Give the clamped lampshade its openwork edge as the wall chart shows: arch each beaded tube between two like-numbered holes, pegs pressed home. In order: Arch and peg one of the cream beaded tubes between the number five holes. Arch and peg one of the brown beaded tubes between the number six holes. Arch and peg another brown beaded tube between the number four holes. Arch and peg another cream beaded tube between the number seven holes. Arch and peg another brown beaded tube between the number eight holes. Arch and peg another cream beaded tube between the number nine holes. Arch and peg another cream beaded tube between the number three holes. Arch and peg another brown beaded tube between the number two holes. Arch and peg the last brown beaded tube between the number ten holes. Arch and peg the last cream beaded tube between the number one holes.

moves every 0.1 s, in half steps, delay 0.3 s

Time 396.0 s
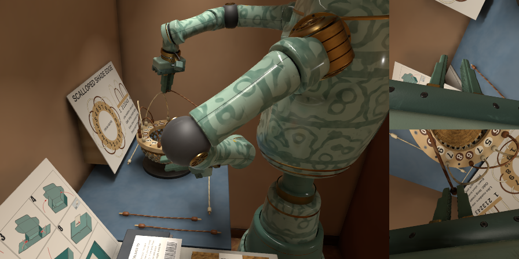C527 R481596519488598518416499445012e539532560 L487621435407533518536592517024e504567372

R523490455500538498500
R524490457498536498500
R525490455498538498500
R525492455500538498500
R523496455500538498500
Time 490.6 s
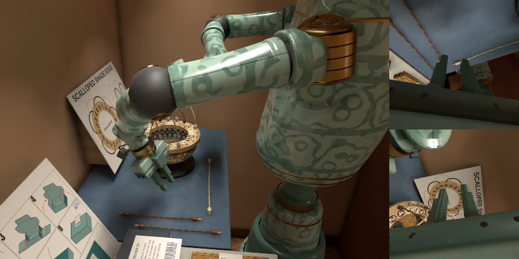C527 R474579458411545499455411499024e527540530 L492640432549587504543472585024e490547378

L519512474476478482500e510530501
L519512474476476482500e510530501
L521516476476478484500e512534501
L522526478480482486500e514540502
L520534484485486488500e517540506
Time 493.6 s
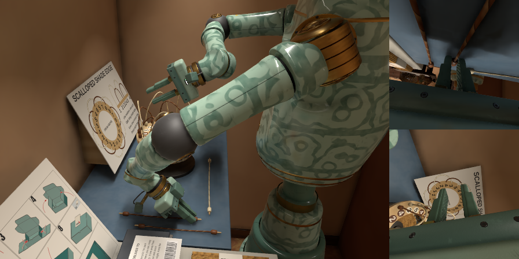C527 R474579458411545499455411499024e527541530 L510658421570571496507500600011e498568378

L494464501500500522500
L492462501503500526500
L490462501503500532500
L490462501502502534500
L490458503503504532500e491450477
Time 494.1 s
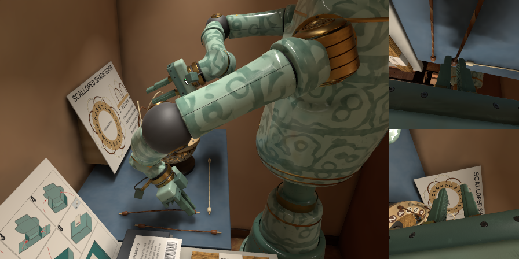C527 R474579458411545499455411499024e527541530 L509650421555583496507500600011e495558369

L488454503503506528500
L484448502503510526500
L482442500504516522500
L482434500504520516500
L480428500503524512500
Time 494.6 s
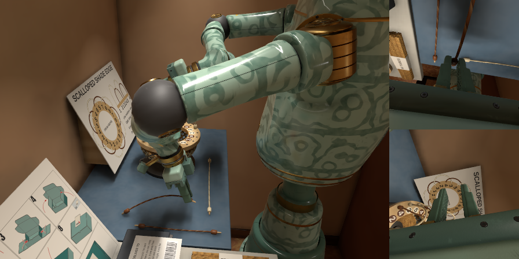C527 R474579458411545499455411499024e527541530 L505638421529596497511499599011e493545362

L476424501501530508500
L476420501501532506500
L476418503501532506500
L476418501503534506500
L476418501502534504500
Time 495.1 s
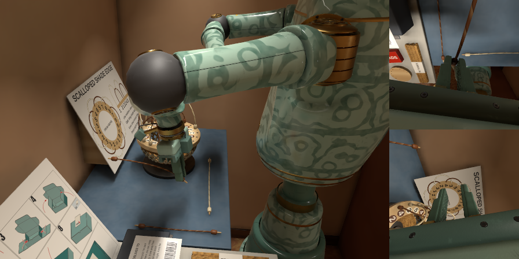C527 R474579458411545499455411499024e527541530 L499619421517599496535498594011e493532358

L476418501502532504500
L476424501500530504500
L478434502500528504500
L482442502500524504500
R502500500500500500540 L486454502500518504500
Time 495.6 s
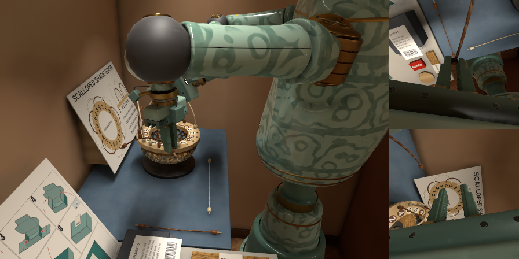C527 R474579458411545499455411499024e527541530 L492597421510599494561498579012e495520355

R502498500500500500540 L490464501500514502500
R500498500500500500540 L494478501500508500500
R500498500500500500520 L498490500500504500500
R500500500
hold
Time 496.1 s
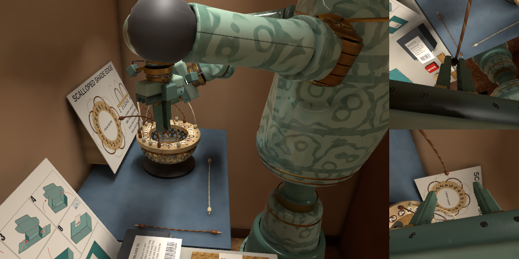C527 R474579458411545499455411499079e527541530 L489586421507600493573500568012e496515355

hold
hold
hold
hold
hold
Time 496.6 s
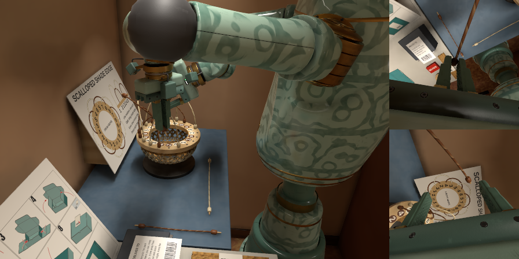C527 R474579458411545499455411499085e527541530 L489586421506600493574500568012e496515355

hold
hold
hold
hold
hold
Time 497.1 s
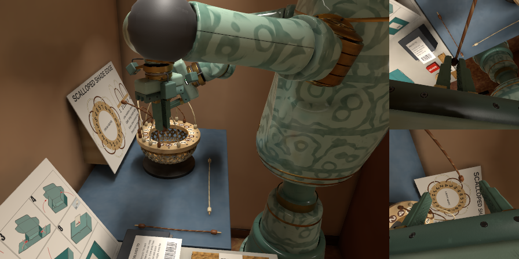C527 R474579458411545499455411499085e527541530 L489586421506600493574500568012e496515355

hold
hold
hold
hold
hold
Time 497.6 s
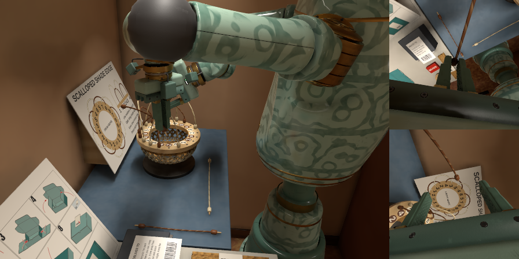C527 R474579458411545499455411499085e527541530 L489586421506600493574500568012e496515355

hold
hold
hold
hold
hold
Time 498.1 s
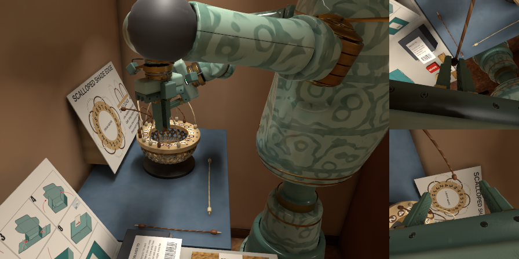C527 R474579458411545499455411499085e527541530 L489586421506600493574500568012e496515355

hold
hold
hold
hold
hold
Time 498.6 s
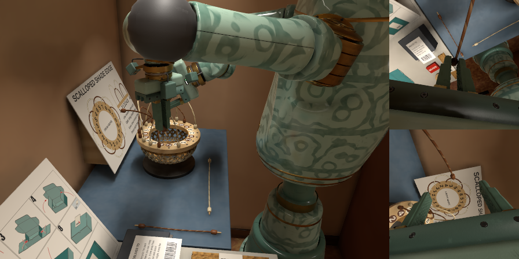C527 R474579458411545499455411499085e527541530 L489586421506600493574500568011e496515355

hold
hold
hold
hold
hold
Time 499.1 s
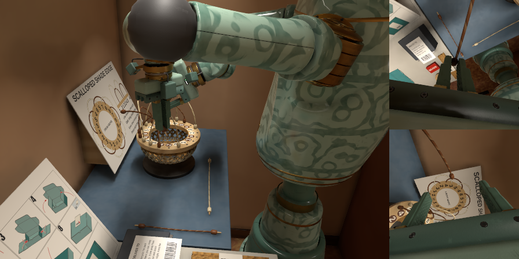C527 R474579458411545499455411499085e527541530 L489586421506600493574500568011e496515355

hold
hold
R486510498500502500460
R468520497498506500460
R449532495498508498460
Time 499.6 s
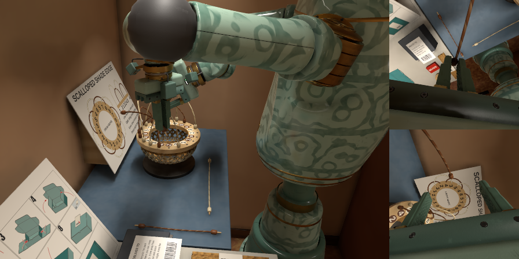C527 R474579458411545499455411499085e527541530 L489586421506600493574500568011e496515355

R439538497498508496488e493508471
R445534496498508496500e493506471
R461524496498506498500e496506478
R480514498
hold
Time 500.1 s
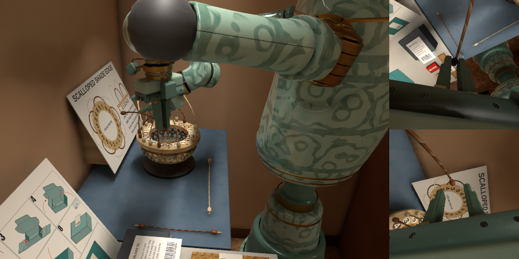C527 R461587457412547504453412503034e525543524 L489586421506600493574500568011e496515355

hold
hold
R494502501
R488506499498500498500
R484510500498498498500
R482512500498496498500
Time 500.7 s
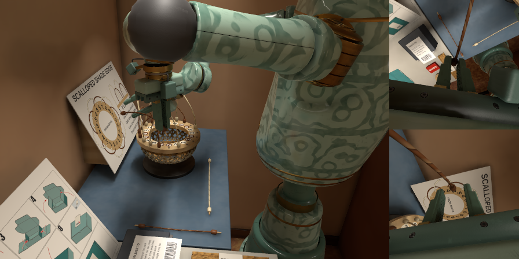C527 R458589457412547505453412504034e525544522 L489586421506600493574500568011e496515355

R482512502
R486508502
hold
hold
hold
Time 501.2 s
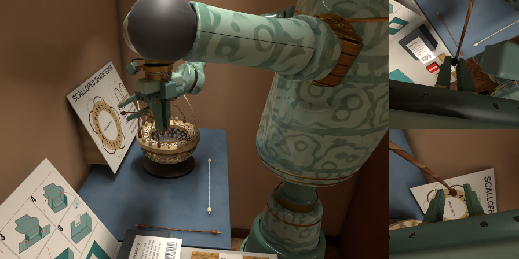C527 R453592457412548503452412505034e525544521 L489586421506600493574500568011e496515355

R500500500498500500466
hold
R500498500500500500500
R502498500
hold
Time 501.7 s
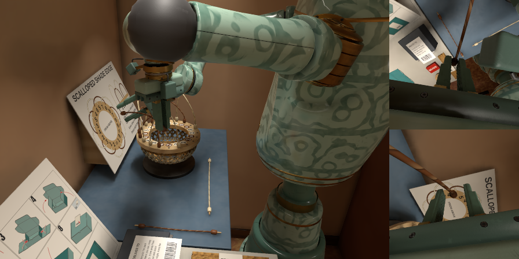C527 R453592457412548502452412506012e525545521 L489586421506600493574500568011e496515355

hold
hold
hold
B497499499
B489494499
B477488500
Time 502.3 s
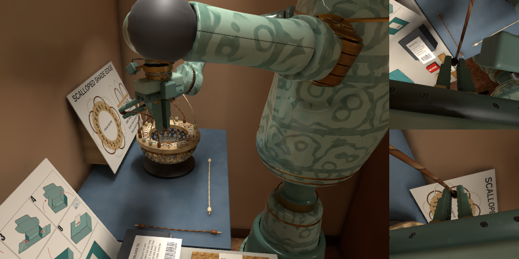C527 R453592457412548502452412505011e525544521 L489586421506600493574500568011e496515355

L508496501500500502500 B467483500
L510494501 B458478499
B454476499
B452475500
B455477500
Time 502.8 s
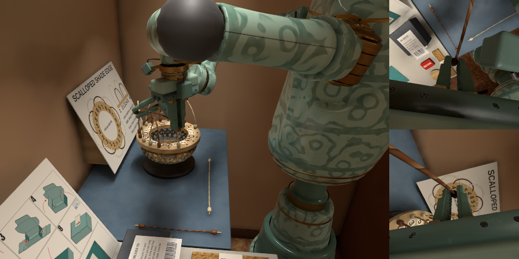C527 R468592460412548502452412505011e540544524 L504586424506600494574500567012e511515358

B459479499
B468484499
B480489500
hold
hold
